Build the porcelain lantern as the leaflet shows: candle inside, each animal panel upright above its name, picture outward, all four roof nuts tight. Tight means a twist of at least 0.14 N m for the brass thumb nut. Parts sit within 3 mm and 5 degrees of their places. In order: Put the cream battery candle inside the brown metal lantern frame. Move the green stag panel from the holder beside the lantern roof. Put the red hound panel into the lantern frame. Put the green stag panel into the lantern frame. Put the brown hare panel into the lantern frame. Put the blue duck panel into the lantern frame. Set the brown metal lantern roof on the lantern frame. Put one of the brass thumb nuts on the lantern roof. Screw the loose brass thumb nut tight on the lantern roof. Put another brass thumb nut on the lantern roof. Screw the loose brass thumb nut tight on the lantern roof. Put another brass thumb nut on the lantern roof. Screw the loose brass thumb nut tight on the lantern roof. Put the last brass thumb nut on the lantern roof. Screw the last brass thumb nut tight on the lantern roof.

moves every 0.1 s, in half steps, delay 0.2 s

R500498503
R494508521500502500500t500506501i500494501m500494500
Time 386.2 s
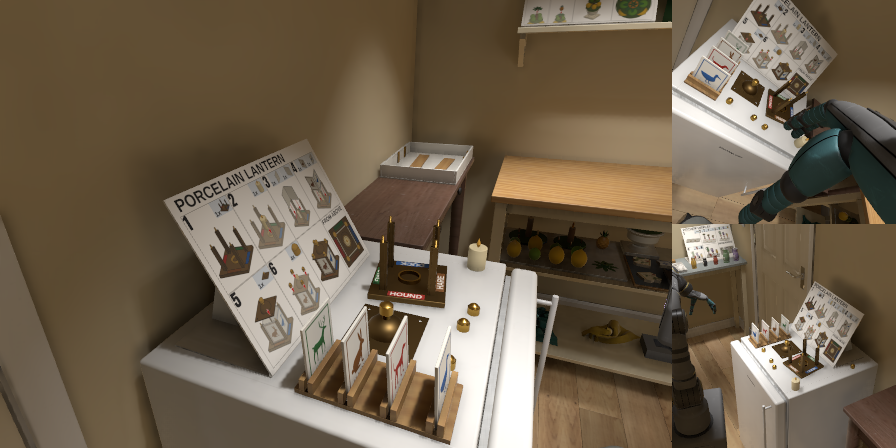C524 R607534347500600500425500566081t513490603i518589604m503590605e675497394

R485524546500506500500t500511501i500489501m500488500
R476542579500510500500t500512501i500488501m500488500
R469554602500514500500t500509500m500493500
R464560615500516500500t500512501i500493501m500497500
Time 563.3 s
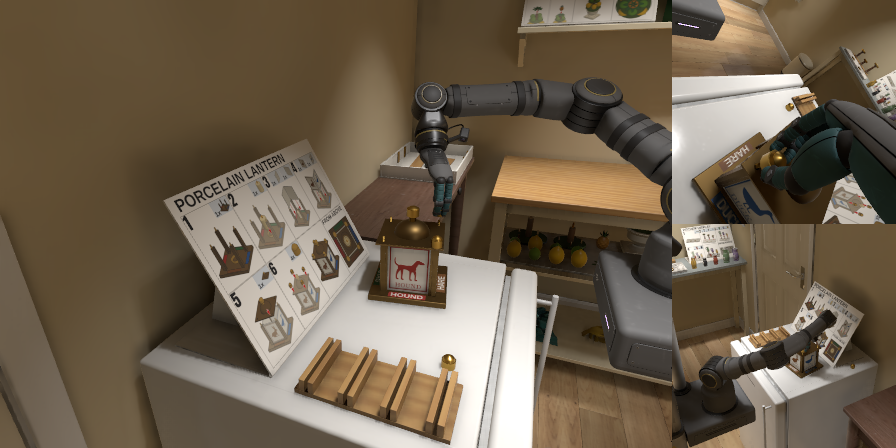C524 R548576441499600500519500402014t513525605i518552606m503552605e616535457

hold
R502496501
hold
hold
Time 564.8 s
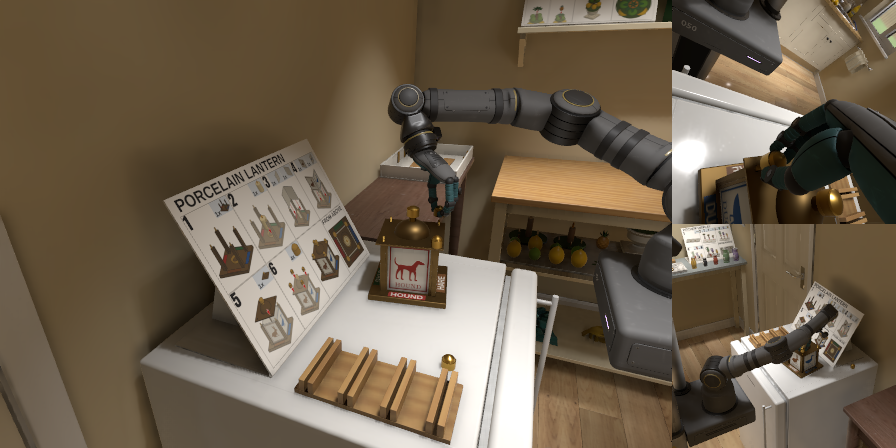C524 R549577440500600501548501413014t512525605i518552606m503552605e611536454

R502514501
R502514501
R500512500
hold
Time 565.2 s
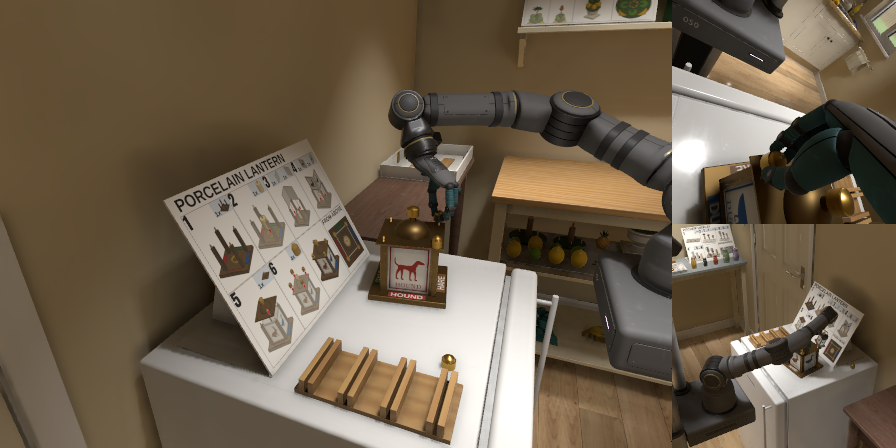C524 R549580440500600500548501413014t512525605i518552606m503552605e611537455

hold
R502500501
hold
hold
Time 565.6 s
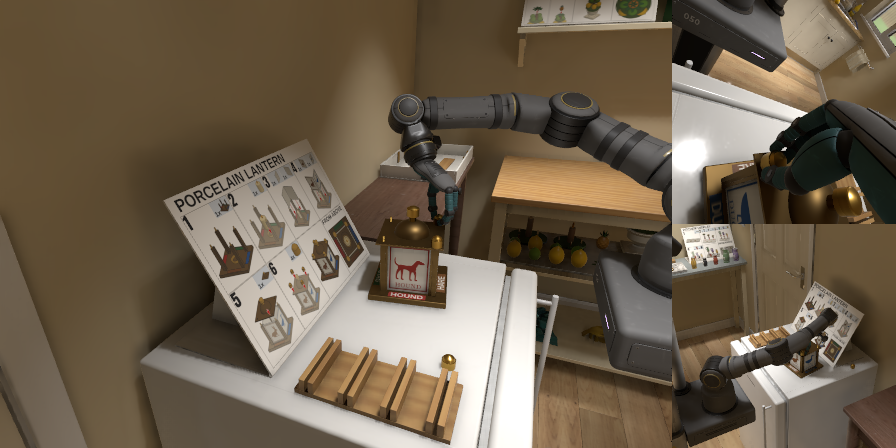C524 R549581440500600500548501413014t512525605i518552606m503552605e611537455

hold
R502500501500524500500t502509498i499493498m501498500
R502498501500550500500
R502498501500588500500t502510497i499492497m501497499e574476535
R500498500500612500500t502512496
R500498500499630502500t503513496i499491497
R500498500499638502500
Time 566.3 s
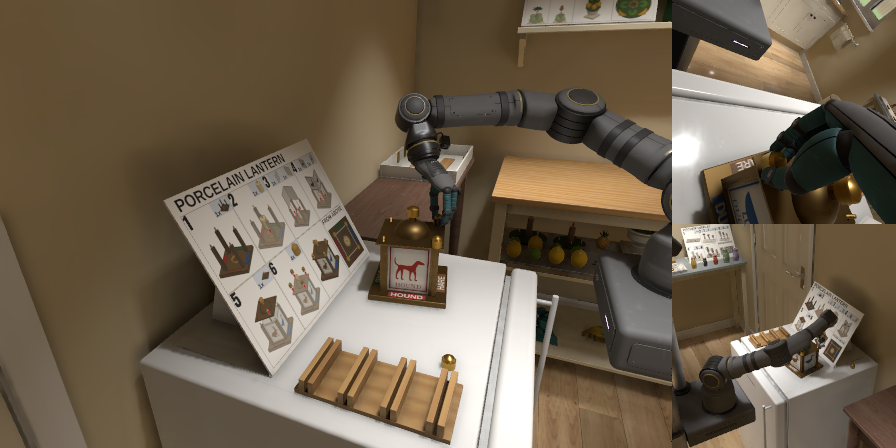C524 R549581440500600501519501402014t512525605i518552606m503552606e621534460

R501498498499640502500m500496498
R501498498499640502500
R501498498499638502500
R500498500499638502500
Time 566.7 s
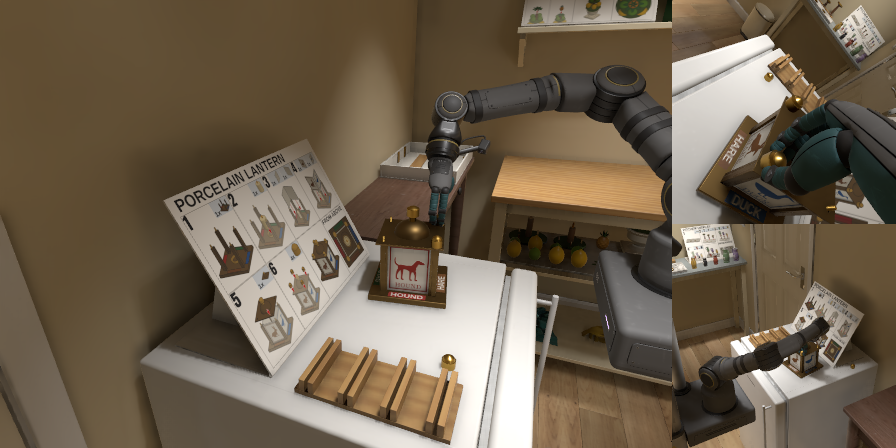C524 R549581440500600501444501417014t512525604i518552606m503552605e640520458

R498500499499638502500
R498502499500636500500
R500502500500620500500
R500500500500602500500
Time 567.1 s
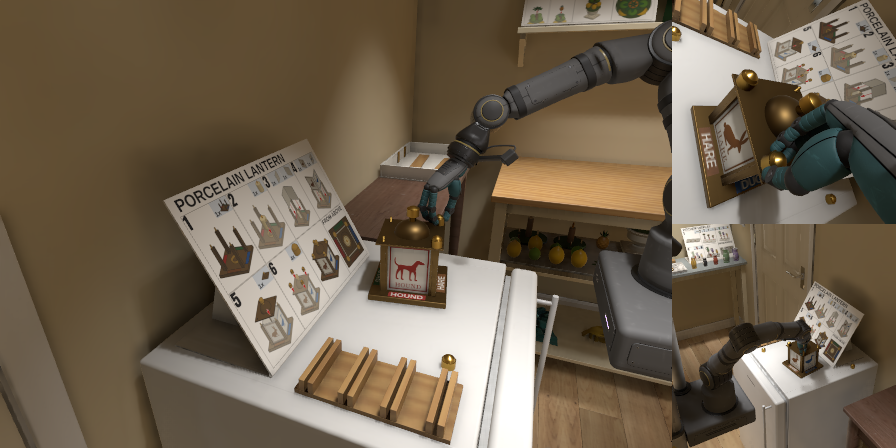C524 R549581440501600500402501482014t512526604i518552606m503552605e644501433

R500498500500588503500
R500498500500584500500
R500498500502590501500
R499498502502596501500
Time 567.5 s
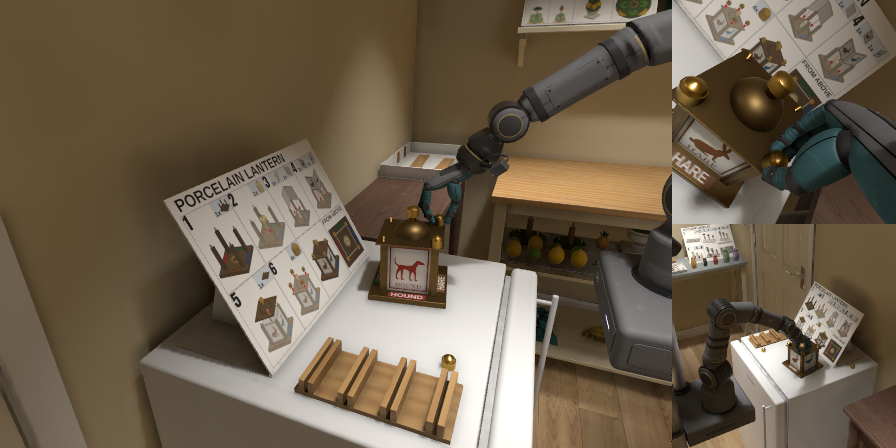C524 R548581440501600499408501540014t512526604i518552606m503552605e639496413

R499498502503608502500
R498498503502622501500t503511497m501495498
R498498503502632501500
R498498503503638500500
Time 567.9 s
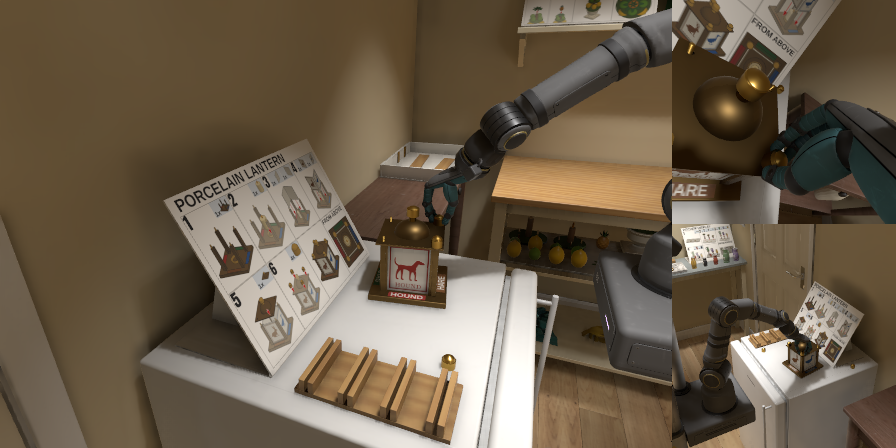C524 R548581440501600499437501578014t512527604i518553606m503553605e636497415

R499498502503638500500
R499500502501640498500
R500500503501640498500e401572526
R500500503501638498500
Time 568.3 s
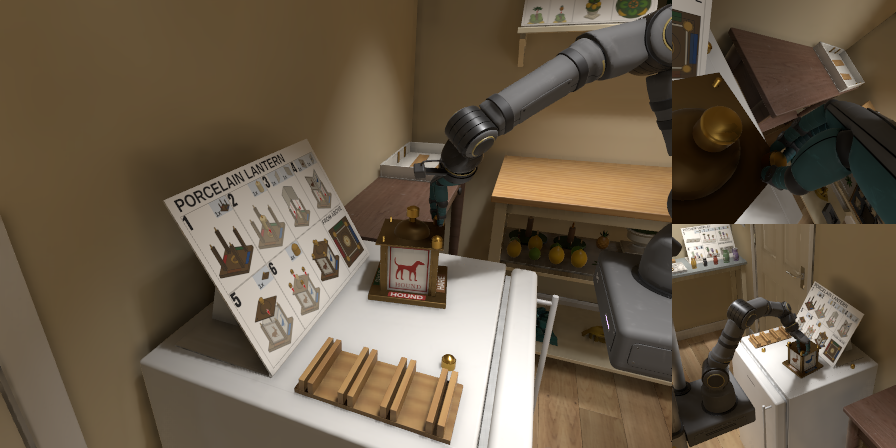C524 R548581440499600499520501598014t512526605i518552606m503553605e617507424

R502498501501606498500
R500498500501562498500
hold
hold
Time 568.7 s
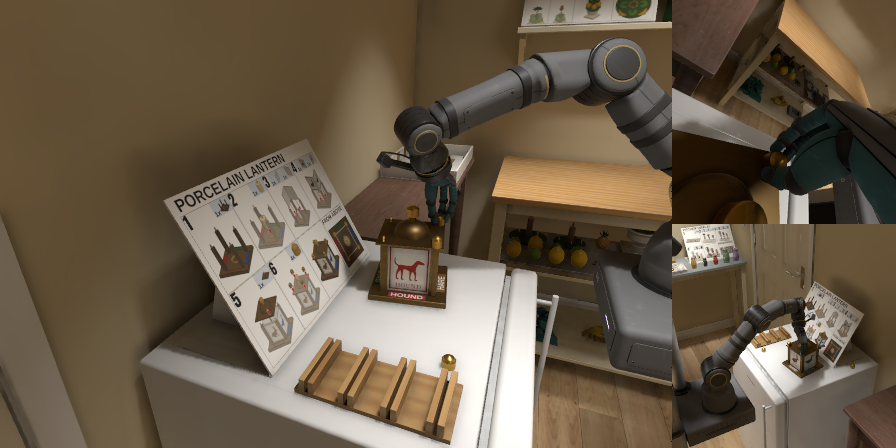C524 R548581440499600500580500560014t512526605i518552606m503553605e605516427

hold
R500498500500496500500t502508498i500494498m500497499
R500498500500492500500t500502500i500499500m500499500
R500496500500478500500t500499500i500501500m500501500
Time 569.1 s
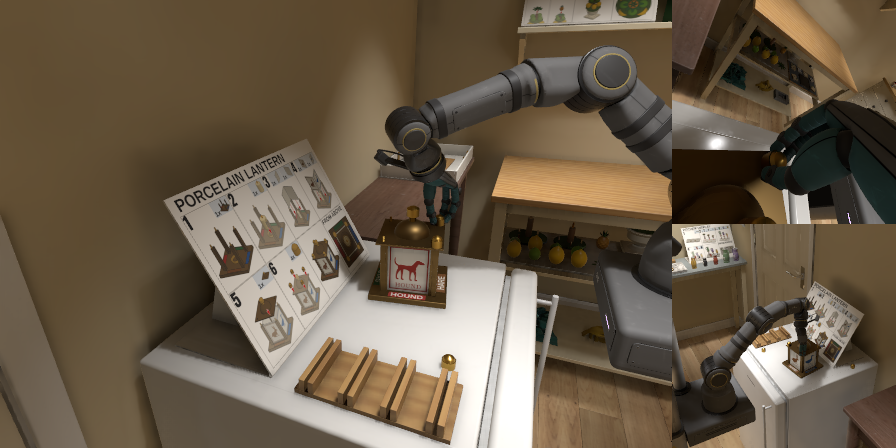C524 R548581440500600500583500556014t512526605i518552606m503553605e604517427

R500494500500462500500t500498500i499501500m500502500
R502492501499428502500t500498500i499501500m500502500
R502492501499396502500t500497500i500502500m500502500
R503494500500372500500t500495500i500506500m500505500
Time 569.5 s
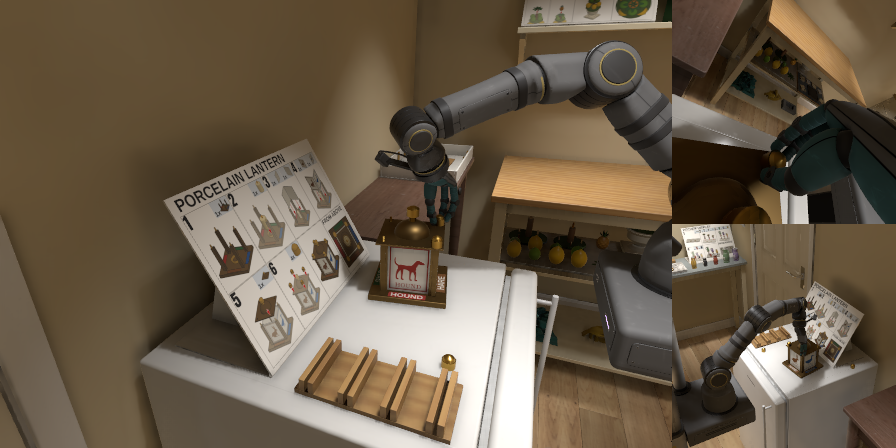C524 R548581440500600500570500572019t512523605i517555606m503555606e607514426

R503494500501364498500
R503496500501364498500i500503500
R503498500500364500500
R501500498500364500500i500500499
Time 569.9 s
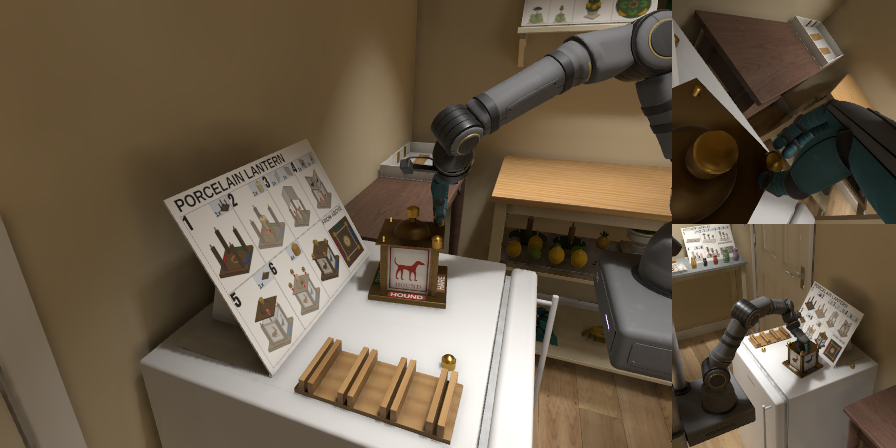C524 R548580440500600500511500599028t512519605i517560606m503559606e618505423

R501500498499366502500
R500498500499384502500
R500496503499406502500
R498496503499422502500
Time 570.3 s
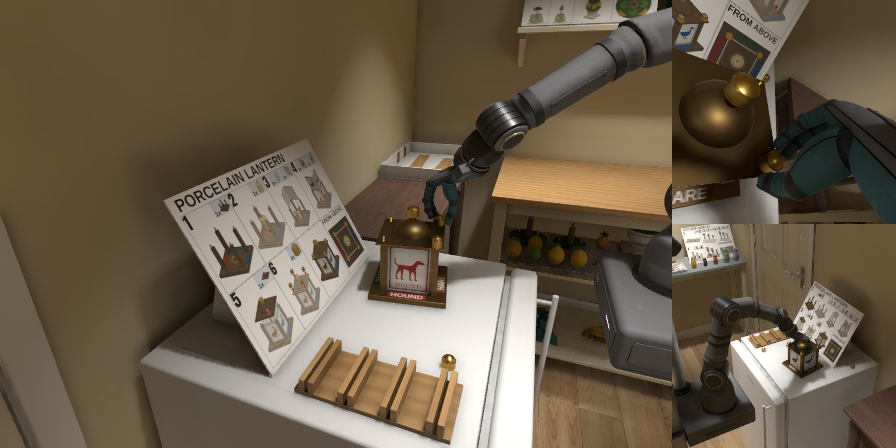C524 R549580439501600500437501578029t512519605i517560605m503560606e635497415

R496498505499428502500
R496500505499428502500
R499498504502428501500
R498498503502428501500e502506544
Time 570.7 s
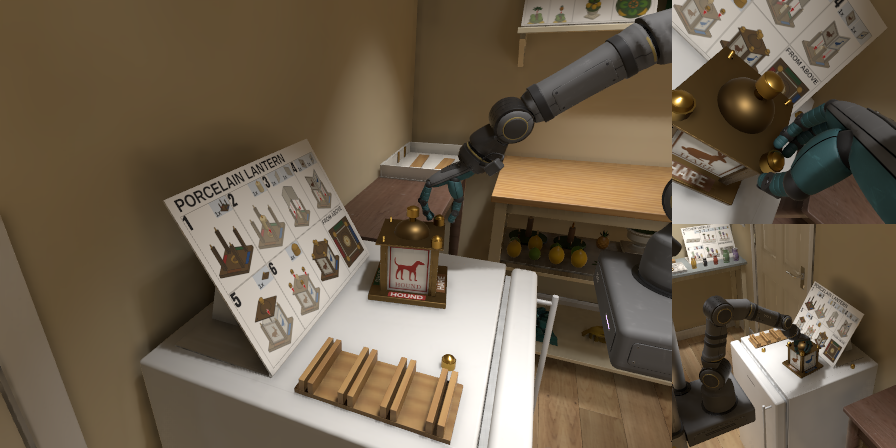C524 R549580440501600499407501536029t512519605i517560605m503560606e640496412

R499498502499416502500
R499498502499396502500
R499498502499376502500
R499498502499366502500
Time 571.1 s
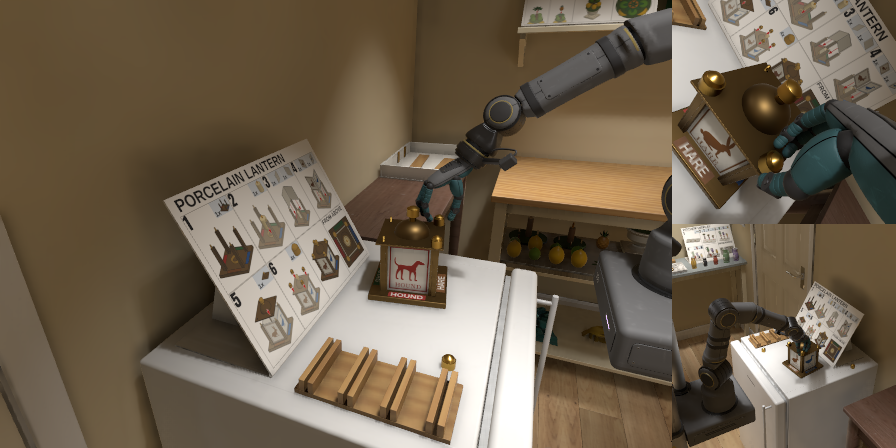C524 R549580440501600500401501490029t512519605i517560605m503560606e640498422

R500500503500364500500
R500502503500362500500
R500504503500362500500
R500506503500362497500
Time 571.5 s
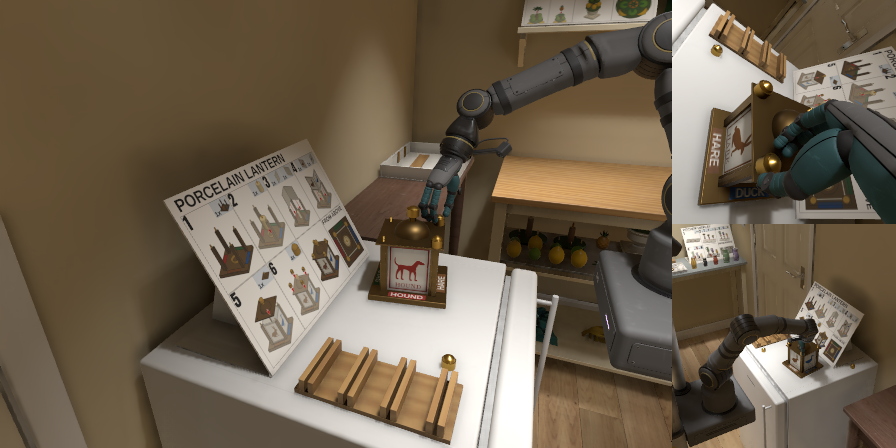C524 R549579440499600500437500422029t512519605i517560605m503560606e635509444

R500506503501364498500
R500506500501364498500
R500506500501376498500
R498506499501404498500
